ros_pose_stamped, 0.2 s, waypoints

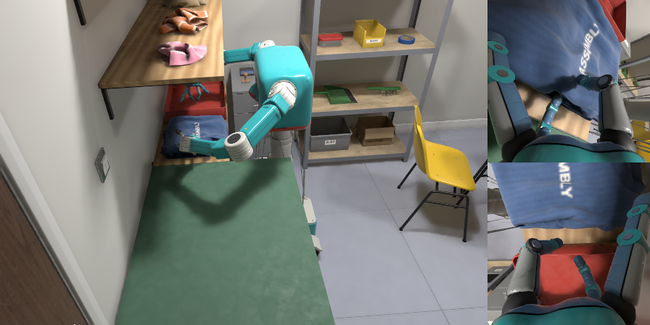R 465 -121 185, -1 19 -98, 71 -69 -14, 29, tips 0 -21 123, 97 0 108, 0 21 123, -97 0 108. L 455 173 84, -3 -83 -56, -1 -56 83, 33, tips 0 24 123, 95 0 109, 0 -23 123, -96 0 108. Base. Camera 230 1699 1112, -1 -80 -61, -100 4 -4
right_pose: {position: {x: 0.4648, y: -0.1209, z: 0.1853}, orientation: {x: -0.920, y: -0.382, z: -0.033, w: 0.088}}
right_gripper: {position: 0.0288}
right_thumb: {thumb_x: 0.0000, thumb_y: -0.0211, thumb_z: 0.1232}
right_index: {index_x: 0.0967, index_y: 0.0000, index_z: 0.1082}
right_middle: {middle_x: 0.0000, middle_y: 0.0210, middle_z: 0.1233}
right_ring: {ring_x: -0.0965, ring_y: 0.0000, ring_z: 0.1082}
left_pose: {position: {x: 0.4551, y: 0.1728, z: 0.0839}, orientation: {x: 0.883, y: -0.013, z: -0.013, w: 0.470}}
left_gripper: {position: 0.0333}
left_thumb: {thumb_x: 0.0000, thumb_y: 0.0238, thumb_z: 0.1230}
left_index: {index_x: 0.0953, index_y: 0.0000, index_z: 0.1087}
left_middle: {middle_x: 0.0000, middle_y: -0.0229, middle_z: 0.1231}
left_ring: {ring_x: -0.0960, ring_y: 0.0000, ring_z: 0.1084}
base: {forward: 0.0000, left: 0.0000, turn_left: 0.000}

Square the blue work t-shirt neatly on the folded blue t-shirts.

right_pose: {position: {x: 0.4651, y: -0.1207, z: 0.1853}, orientation: {x: -0.920, y: -0.382, z: -0.033, w: 0.088}}
right_gripper: {position: 0.0291}
right_thumb: {thumb_x: 0.0000, thumb_y: -0.0212, thumb_z: 0.1232}
right_index: {index_x: 0.0966, index_y: 0.0000, index_z: 0.1083}
right_middle: {middle_x: 0.0000, middle_y: 0.0208, middle_z: 0.1233}
right_ring: {ring_x: -0.0966, ring_y: 0.0000, ring_z: 0.1081}
left_pose: {position: {x: 0.4551, y: 0.1829, z: 0.0819}, orientation: {x: 0.884, y: -0.013, z: -0.011, w: 0.467}}
left_gripper: {position: 0.0447}
left_thumb: {thumb_x: 0.0000, thumb_y: 0.0237, thumb_z: 0.1230}
left_middle: {middle_x: 0.0000, middle_y: -0.0344, middle_z: 0.1258}
left_ring: {ring_x: -0.0959, ring_y: 0.0000, ring_z: 0.1083}
